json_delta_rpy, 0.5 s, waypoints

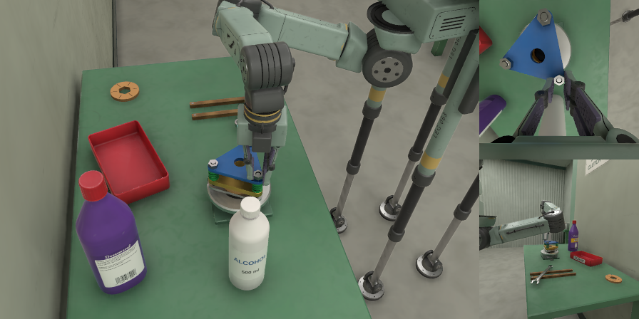R 615 213 145, -1 -1 -100, -94 34 0, 17. Base. Camera 847 765 816, -22 -64 -73, -95 31 2

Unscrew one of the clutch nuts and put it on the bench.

{"arm": {"position": {"x": 3.8, "y": -3.3, "z": 1.8}, "rotation": {"roll": 0.2, "pitch": -0.2, "yaw": -42.3}, "grip": 0.27}, "base": {"forward": -0.1, "left": 0.0, "turn_left": 0.0}}
